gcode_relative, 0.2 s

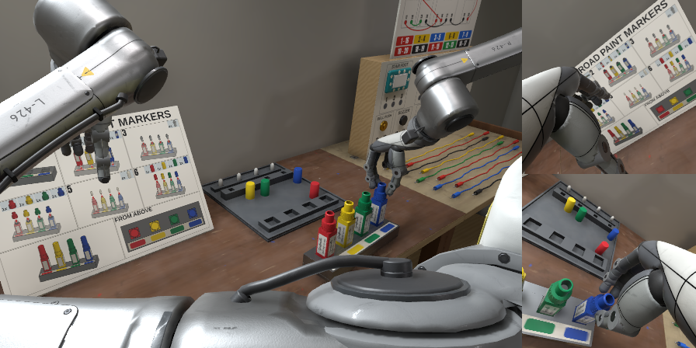R 477 -325 131, -2 -1 -100, 99 -15 -2, 24, tips 15 31 134, 26 71 135, 7 71 135, -11 44 71. L 634 227 275, 0 0 -100, -100 0 0, 104, tips 9 10 133, 25 -112 135, 7 -113 135, -11 -113 131. Base. Camera 41 371 530, 70 -56 -44, -61 -79 3

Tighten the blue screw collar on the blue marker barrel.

T1 G91 G1 X0.9 Y-0.8 Z0.1 A0.1 B-0.3 C2.8 S16.5
T1 M100 (thumb) 1.5 3.8 0.0
T1 M100 (index) 0.0 -3.9 0.0
T1 M100 (middle) 0.0 -4.1 -0.1
T2 G91 G1 X-0.1 Y-0.8 Z0.2
